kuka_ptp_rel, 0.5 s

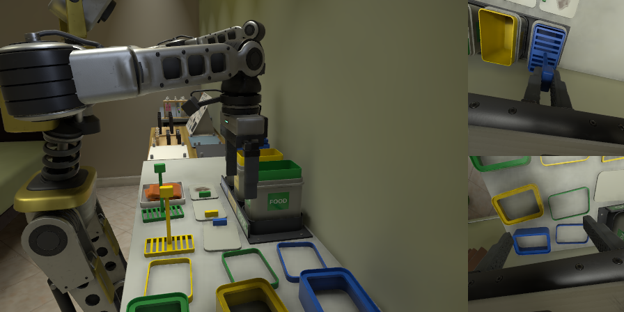R joints 103 87 -97 112 -87 95 -155, 355 -415 252, 0 0 -100, 0 100 0, 110. L joints 101 18 -85 59 98 -105 39, 542 125 341, -7 0 -100, 5 100 0, 15. Torso joints 455. Base. Camera 194 -959 457, 25 93 -27, 96 -26 0

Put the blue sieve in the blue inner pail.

R: PTP_REL {A1 0.11, A2 -0.02, A3 0.10, A4 -0.02, A5 0.09, A6 0.19, A7 0.01}
L: PTP_REL {A1 -3.89, A2 2.02, A3 -2.83, A4 4.21, A5 -0.82, A6 5.52, A7 1.33}
L: GRIP(7.5)
SET_torso({t1 -1.1})
